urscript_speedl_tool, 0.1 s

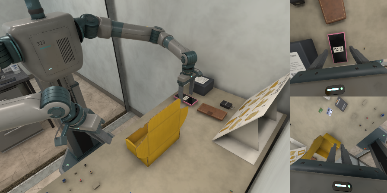R -191 516 435, 27 93 26, -92 17 36, 19. L 206 680 894, -1 100 0, -74 0 -67, 92. Base. Camera 715, -5 60 80, 100 8 0

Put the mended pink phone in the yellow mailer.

speedl(in_tool([0.000, 0.000, 0.000, 0.00, 0.00, 0.00]), a=5) # right
rq_move(218) # right
speedl(in_tool([-0.006, 0.002, 0.009, 0.00, 0.00, 0.00]), a=5) # left
rq_move(71) # left
set_base([0.000, 0.000, 0.00])
